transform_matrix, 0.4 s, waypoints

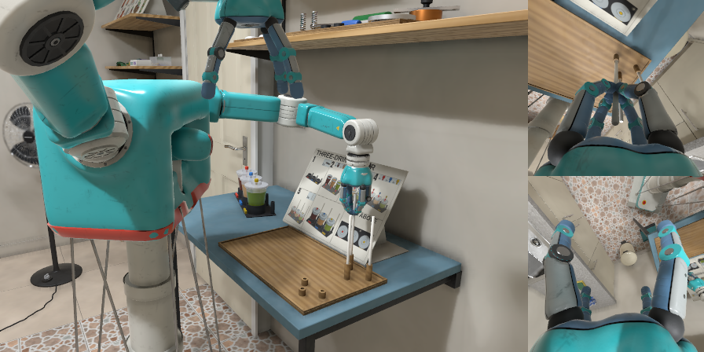R 302 -348 527, 0 0 -100, 54 84 0, 126, tips 0 -73 123, 72 0 123, 0 72 123, -72 0 123. L 514 175 182, -1 0 -100, 94 35 -1, 0, tips 0 7 121, 7 0 121, 0 -7 122, -6 0 121. Base. Camera 374 -874 549, -10 96 -25, 99 10 0
right matrix: -0.842 0.539 0.003 0.302 0.539 0.842 -0.003 -0.348 -0.004 -0.001 -1.000 0.527; gripper: 0.126; thumb: 0.000 -0.073 0.123; index: 0.072 0.000 0.123; middle: 0.000 0.072 0.123; ring: -0.072 0.000 0.123
left matrix: -0.351 0.936 -0.013 0.514 0.936 0.351 -0.005 0.175 0.000 -0.014 -1.000 0.182; gripper: 0.000; thumb: 0.000 0.007 0.121; index: 0.007 0.000 0.121; middle: 0.000 -0.007 0.122; ring: -0.006 0.000 0.121
base: 0.000 0.000 0.000

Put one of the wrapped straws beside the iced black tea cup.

left matrix: -0.393 0.920 -0.012 0.491 0.920 0.393 -0.004 0.205 0.001 -0.013 -1.000 0.205; thumb: 0.000 -0.018 0.100; index: -0.026 0.000 0.089; middle: 0.000 0.028 0.086; ring: 0.029 0.000 0.087
